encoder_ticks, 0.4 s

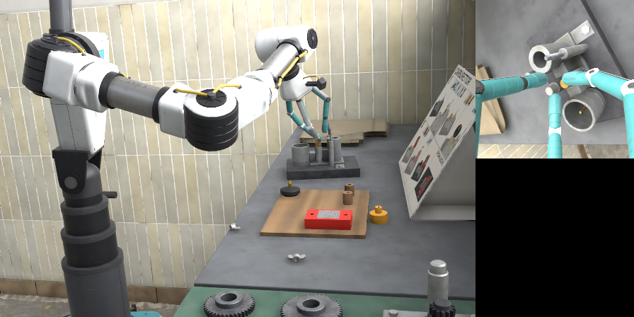R joints 77 24 -63 94 -115 79 38, 624 106 113, 35 41 -85, -82 -31 -48, 20, tips 0 -16 200, 15 8 199, -14 9 200. Torso joints 272. Base. Camera 555 -1408 468, -10 96 -26, 99 8 -7
2926,2316,1335,3123,745,2945,2484,20,0,-16,200,15,8,199,-14,9,200,272,0,0,2048

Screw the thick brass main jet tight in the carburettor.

3057,2094,1277,2748,823,3220,2567,20,0,-16,200,14,7,199,-14,9,199,272,0,0,2048
